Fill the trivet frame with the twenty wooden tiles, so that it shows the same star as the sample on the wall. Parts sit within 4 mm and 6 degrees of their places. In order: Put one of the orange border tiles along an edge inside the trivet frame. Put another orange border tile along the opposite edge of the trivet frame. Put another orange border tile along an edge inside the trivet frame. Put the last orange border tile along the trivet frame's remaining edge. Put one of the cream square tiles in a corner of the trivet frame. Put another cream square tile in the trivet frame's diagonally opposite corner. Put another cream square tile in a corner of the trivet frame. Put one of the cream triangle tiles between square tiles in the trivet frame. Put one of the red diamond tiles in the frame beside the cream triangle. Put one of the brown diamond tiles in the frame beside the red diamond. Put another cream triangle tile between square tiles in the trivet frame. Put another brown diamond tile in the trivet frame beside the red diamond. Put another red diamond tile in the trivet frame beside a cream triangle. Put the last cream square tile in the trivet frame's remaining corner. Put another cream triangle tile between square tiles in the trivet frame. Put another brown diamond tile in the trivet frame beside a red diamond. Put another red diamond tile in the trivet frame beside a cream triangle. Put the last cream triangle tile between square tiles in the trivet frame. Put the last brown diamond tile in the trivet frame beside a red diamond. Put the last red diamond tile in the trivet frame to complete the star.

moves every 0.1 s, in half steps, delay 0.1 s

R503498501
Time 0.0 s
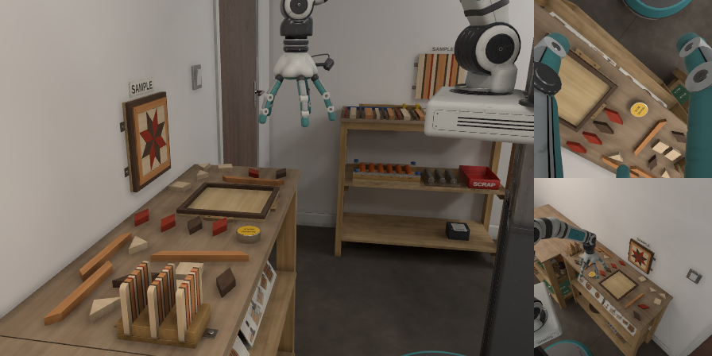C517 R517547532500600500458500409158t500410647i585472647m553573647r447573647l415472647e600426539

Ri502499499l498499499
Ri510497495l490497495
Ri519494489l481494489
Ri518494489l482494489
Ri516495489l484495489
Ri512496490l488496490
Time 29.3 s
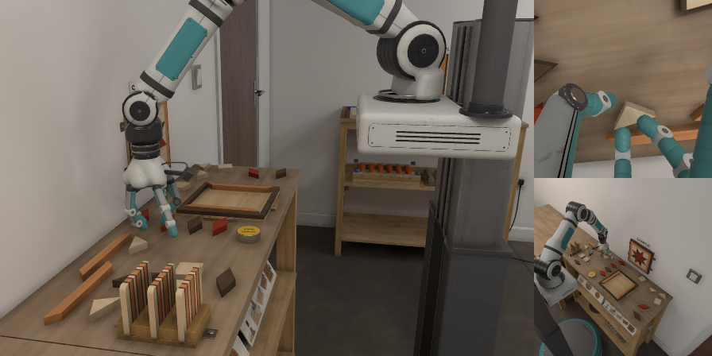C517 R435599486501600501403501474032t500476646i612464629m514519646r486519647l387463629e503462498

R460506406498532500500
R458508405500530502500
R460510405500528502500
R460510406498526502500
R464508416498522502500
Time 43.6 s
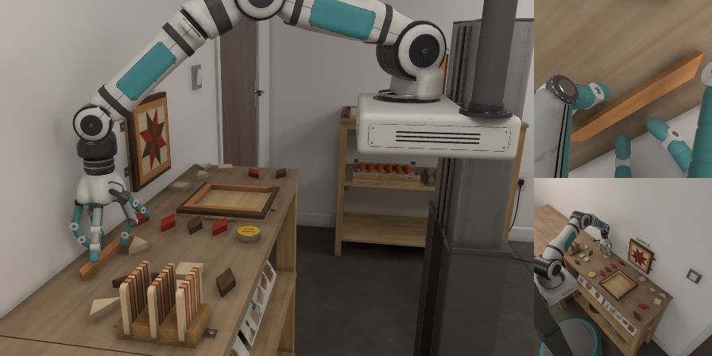C517 R414604477500600500402500518055t500465647i613464629m521529647r479529647l387463629e495481494

R502524502
R502528502
R502522502
R502514502
R502504502
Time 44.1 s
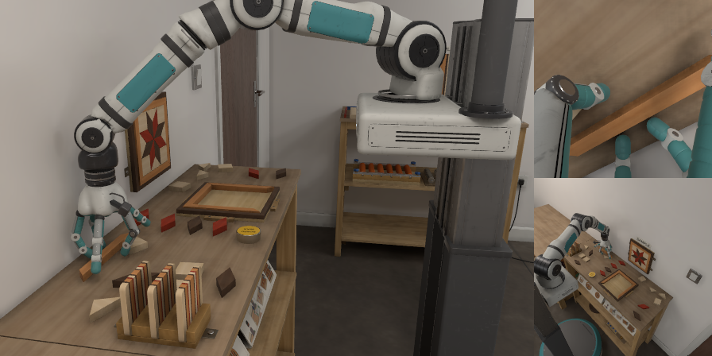C517 R414611477500600500402500518055t500465647i613464629m521529647r479529647l387463629e494485493

R502500502
hold
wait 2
Rt500504500m498497500r502497500
Rt500507500m496494500r504494500
Rt500510500m494492500r506492500
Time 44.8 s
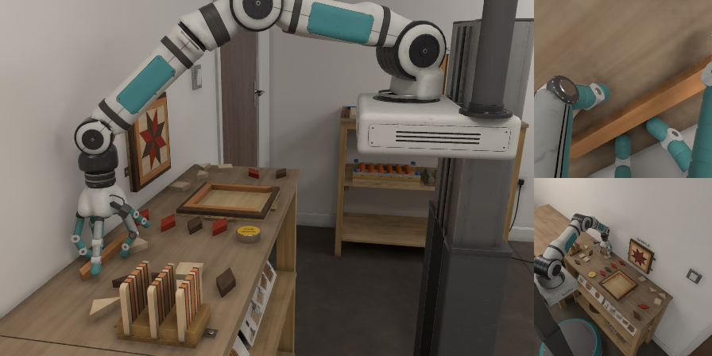C517 R414611477500600500402500518050t500468647i613464629m520527647r481527647l387463629e494486493

Rt500511500m493491500r507490500
Rt500512500m493490500r507490500
Rt500504500m496494500r504495500
Rt500505498i499500501m497496498r503496498l502500502
Rt500502499i500499500m499498499r502498499l501500500
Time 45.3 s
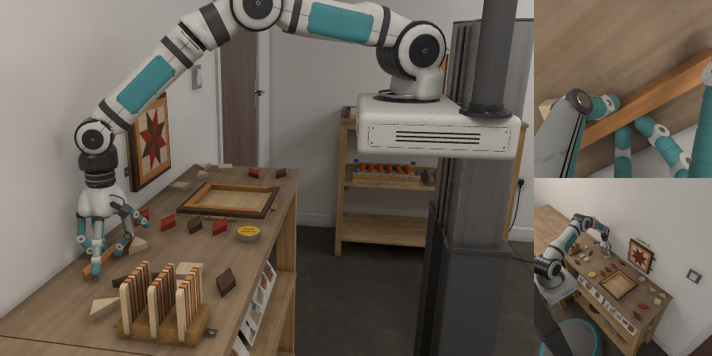C517 R414611477500600500402500518025t500480647i613464629m512517647r488516647l387463629e494486493

Rt500504500m497496500r503496500
Rt500502499m498498499r501498499
Rt500505497i497501503m496495497r503495497l501500501
Rt500508495i494503506m496494495r504494495l503501503
R504488502i493503507m497495497r503495497l505502504
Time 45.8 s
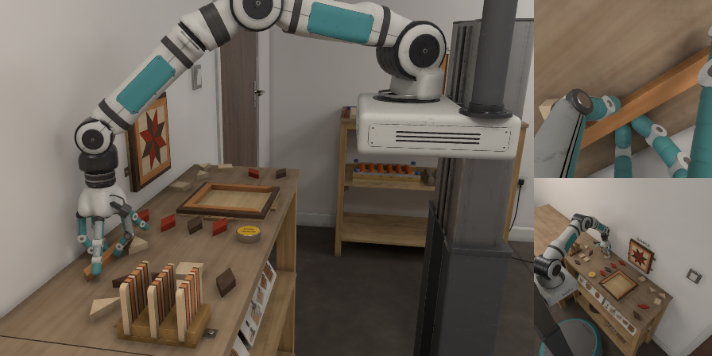C517 R414611477500600500402500518019t500482646i611464631m510514646r490514646l392465634e494486493

R506470504i492503506r503495497l506502505
R517452517i493502506m498495498r502495498l506502504
R536444536498500500500l506502504
R556446552i498500501l504501503
R569458566l505502503
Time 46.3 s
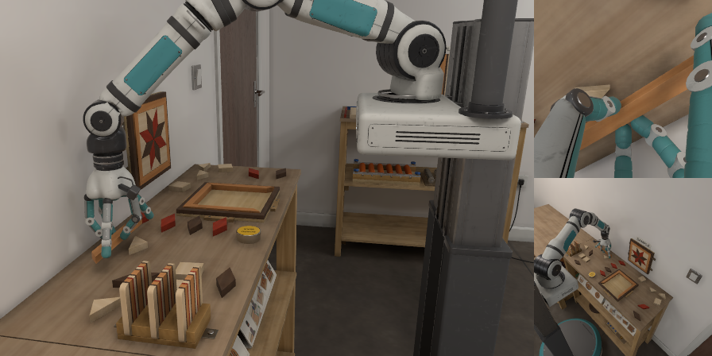C517 R421600484499600499402500518018t500483646i600467640m510514646r490514646l400468640e499471497

R577468573i498501501r502494497
R579476575i497502502l502501501
R577478575i496502503l503501501
R577480575498502498500i496501503m499494497l503501502
R579482575
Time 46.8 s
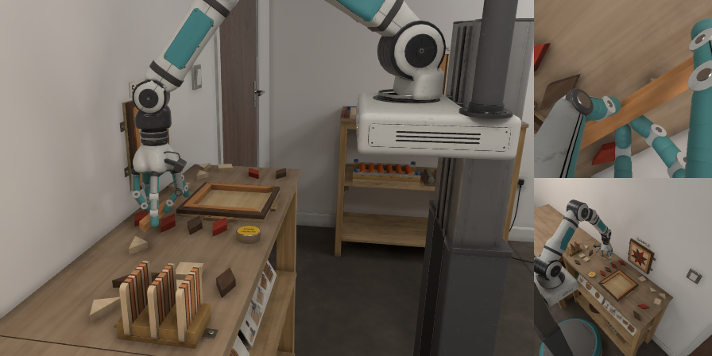C517 R440594501499600499402499518018t500482646i597469642m510514646r490514646l405469642e507456505

R579486575i501500499l504501502
R579490575500500500500i504499497m499495498l502500501
R579498575
R581504575r501494498l501500500
R579510575
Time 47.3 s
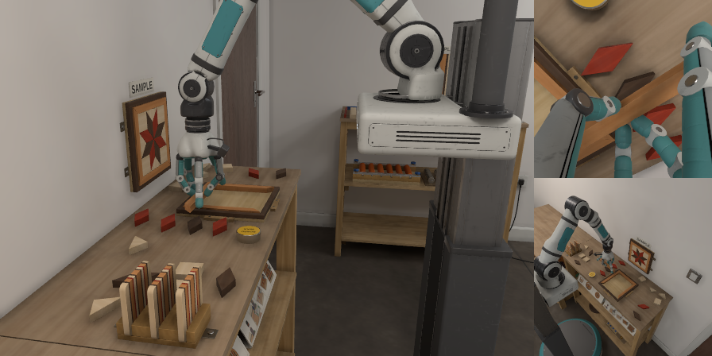C517 R461592521499600498402500519018t500482646i595469643m510514646r490514646l408470644e516445516

R579512575498500500500
R579516575r501494497l502501500
R579518575
R579520575
R573520569
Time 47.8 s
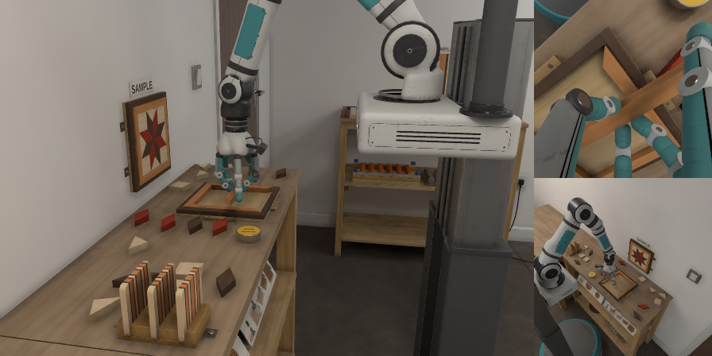C517 R484597544499600496402500519018t500482646i595469643m510514646r490514646l412471645e524442531

R566520562
R554518551
R541516537500502500500
R526510522
R513504509m500494497
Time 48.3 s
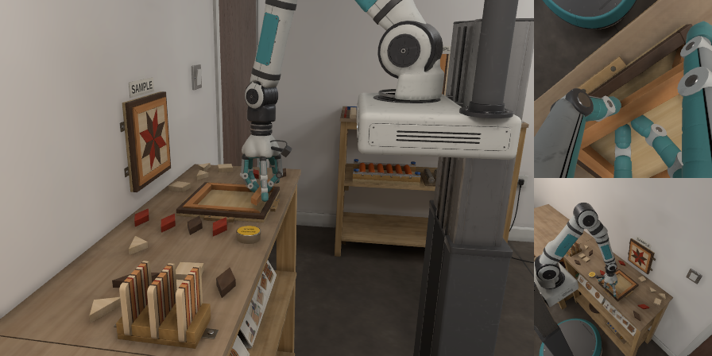C517 R496602556499600496402499520018t500482646i595469643m510514646r490514646l412471645e526443541

hold
hold
hold
hold
hold
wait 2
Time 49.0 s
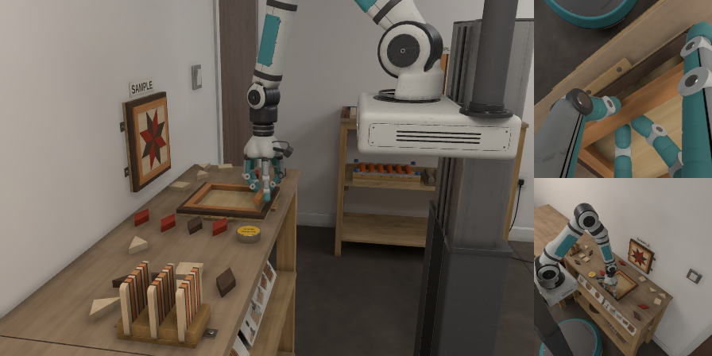C517 R497602556499600496402500520018t500482646i595469643m510513645r490513646l412471645e526443541

R500508500496500500500
R500516500494500498500t500508496m500494498r500493497
R500516502494500498500
R500512502
R504506502
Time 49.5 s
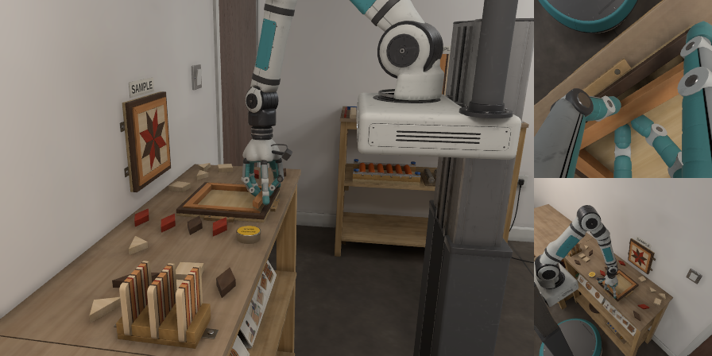C517 R496606556500600493402501520018t500482646i595469643m510513645r490513645l412471645e524446544

R506500504
R506498506
R505500508
R502504506502500500500
R502506500504500500500
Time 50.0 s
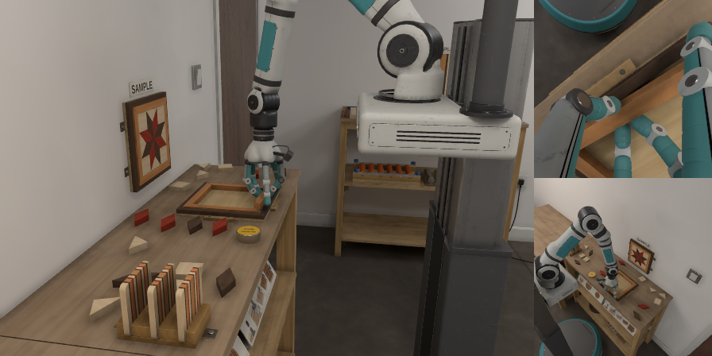C517 R497607557500600493402501520018t500482646i595469643m510513645r490513645l412471645e524447545

R502504498506500500500
R502502496508500499500
R502500496508500499500
R502498496506500500500
hold
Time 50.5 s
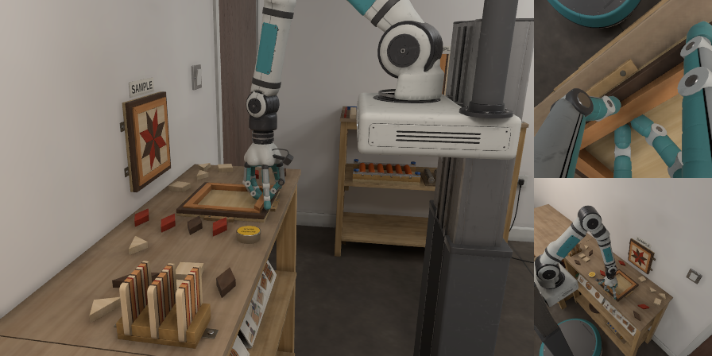C517 R497607557500600499402500520018t500482646i595469643m510513645r490513645l412471645e522447543

R502498498
hold
hold
Rt500506497i504499498m500496499r500495499
Rt500502499i501500499m500499500r500498500
Rt500499500i499500500m501500500r500500499
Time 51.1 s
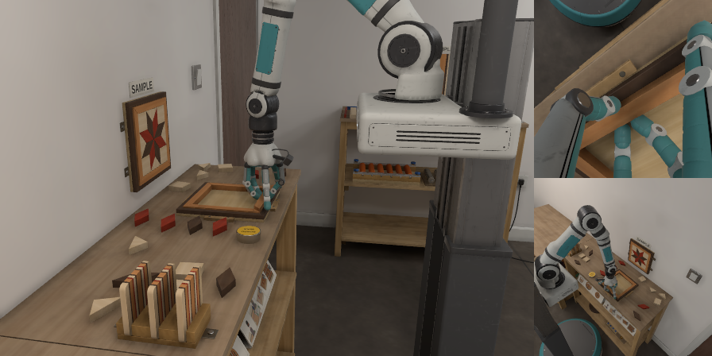C517 R497607556500600500402500520019t500482646i596469642m510514646r490513646l412471645e522447542

Ri499500501m501500500r500500499
Rt500499500i497501502m501501500r499501500
Rm501501500r499501500
Rt500497500i502499499m503503500r497504500l496499498
Ri505498497l494498497
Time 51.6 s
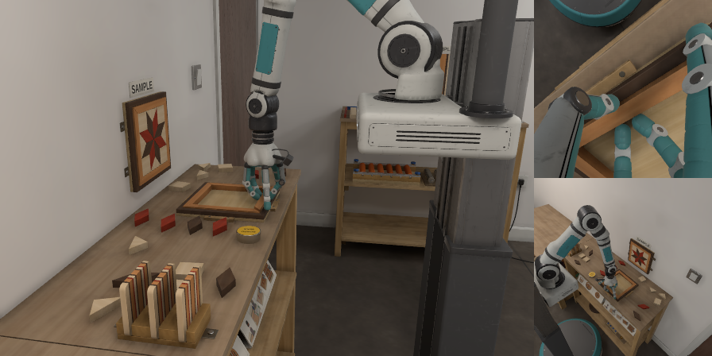C517 R497607556500600500402500520023t500479646i594470644m511515646r489515646l411471645e522447542

Ri510497493m502503501r498503501l486495492
Ri509497493m501503501r499502501l487496492
Rt500499500i512496490l485495490
R502490500i511496491l489497492
R502480500m501501500r499501500l492497494
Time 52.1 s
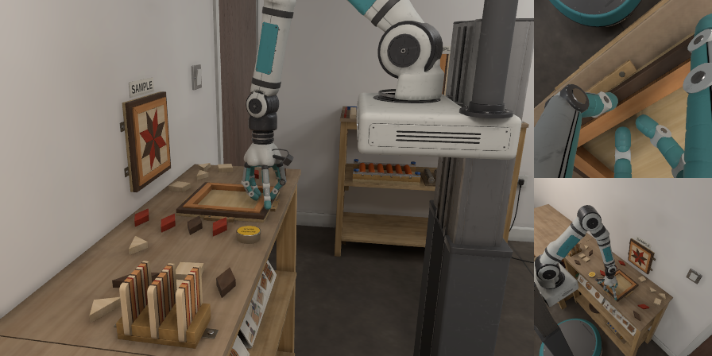C517 R497607556500600500402500520030t500477646i604466637m513519647r487518646l393465634e523446542

R502470500i505498495
R504466500i504499497l497499497
R502476500i504499496
Ri503499498
Ri504499496
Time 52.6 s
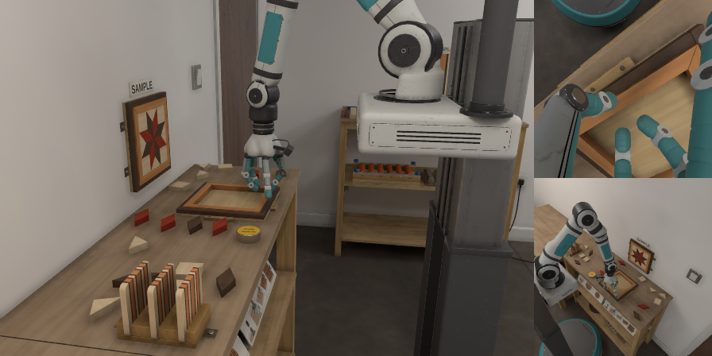C517 R497601556500600500402500520032t500476646i608465634m514519647r486519646l388464629e527442540

hold
R502498504t500498500i504499496m501502500r499502500
R497496520500498500500t500494500m503504500r497505500l500500501
R487494539500496500500t500491500m505507500r495507500
R478492560500494500500t500489500m506509500r494509500l500500501
